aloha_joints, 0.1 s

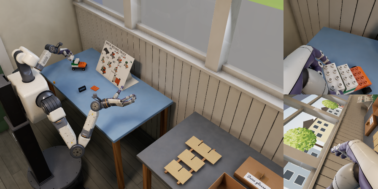R joints 1 27 22 137 -27 -52 141, 481 -470 366, 93 -2 36, -2 -100 1, 96, tips 15 -12 123, 21 106 124, 4 106 125, -13 107 122, -28 104 102. L joints 20 42 19 91 46 -74 40, 598 518 122, 38 -45 -81, -75 -66 1, 39, tips 15 -9 124, 15 -82 125, 6 -45 63, -10 -42 57, -22 -41 52. Torso joints 581. Base. Camera -289 -1476 1410, 51 57 -65, 74 -67 -2
[0.344, 0.737, 0.330, 1.585, 0.795, -1.291, 0.695, 0.41, 0.015, -0.009, 0.124, 0.015, -0.082, 0.125, 0.006, -0.045, 0.063, -0.010, -0.042, 0.057, -0.022, -0.041, 0.052, 0.018, 0.476, 0.378, 2.390, -0.468, -0.908, 2.456, 1.00, 0.015, -0.012, 0.123, 0.021, 0.106, 0.124, 0.004, 0.106, 0.125, -0.013, 0.107, 0.122, -0.028, 0.104, 0.102, 0.581, 0.000, 0.000, 0.000]

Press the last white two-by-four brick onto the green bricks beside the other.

[0.369, 0.722, 0.299, 1.578, 0.753, -1.278, 0.728, 0.25, 0.016, -0.025, 0.123, 0.016, -0.068, 0.124, 0.006, -0.045, 0.062, -0.010, -0.043, 0.056, -0.021, -0.042, 0.051, 0.016, 0.477, 0.379, 2.391, -0.466, -0.908, 2.456, 1.00, 0.015, -0.012, 0.123, 0.021, 0.106, 0.124, 0.004, 0.106, 0.125, -0.013, 0.107, 0.122, -0.028, 0.104, 0.102, 0.581, 0.000, 0.000, 0.000]
